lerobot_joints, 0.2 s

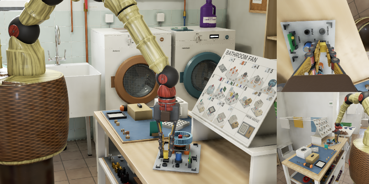R joints 66 44 32 68 0 35 73, 302 -606 52, 0 0 -100, -66 75 0, 16. Torso joints 396. Base. Camera -640 -1631 616, 60 76 -24, 78 -62 0
{"j1.pos": 65.9, "j2.pos": 43.6, "j3.pos": 32.2, "j4.pos": 68.3, "j5.pos": 0.1, "j6.pos": 35.4, "j7.pos": 72.5, "grip.pos": 12, "t1.pos": 396.2, "forward.pos": 0.0, "left.pos": 0.0, "turn_left.pos": 0.0}

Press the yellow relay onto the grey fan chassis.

{"j1.pos": 65.8, "j2.pos": 43.9, "j3.pos": 32.3, "j4.pos": 68.3, "j5.pos": 0.2, "j6.pos": 35.1, "j7.pos": 72.6, "grip.pos": 5, "t1.pos": 396.2, "forward.pos": 0.0, "left.pos": 0.0, "turn_left.pos": 0.0}
